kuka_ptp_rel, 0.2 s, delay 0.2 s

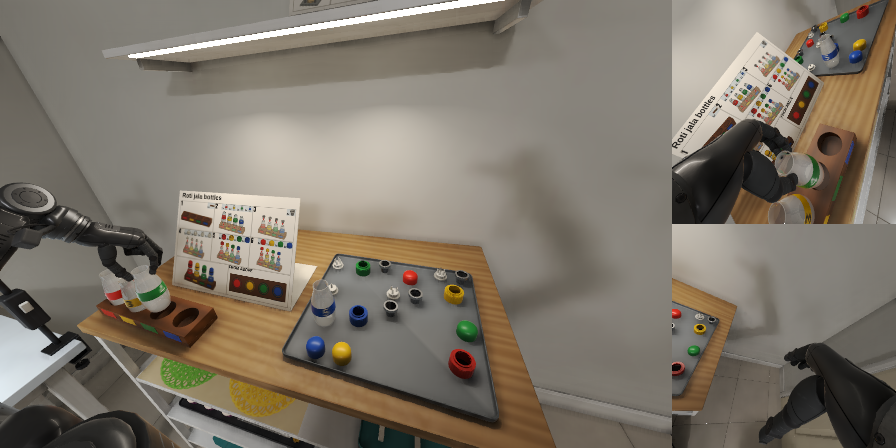R joints 123 35 -60 97 83 -115 58, 446 -157 408, 0 0 -100, 100 0 0, 96, tips 15 -12 123, 21 106 124, 4 106 125, -13 107 122, -28 104 102. L joints 100 119 -72 70 114 -92 -60, 156 716 169, 0 0 -100, -97 26 0, 29, tips 15 -24 124, 24 -68 125, 6 -68 125, -10 -43 56, -22 -42 51. Torso joints 217. Base. Camera 122 61 510, 65 58 -49, 63 -77 -7

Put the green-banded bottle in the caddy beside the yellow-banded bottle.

L: PTP_REL {A1 1.26, A2 0.71, A3 -3.45, A4 0.76, A5 0.37, A6 2.13, A7 -1.04}
L: GRIP(13.9)
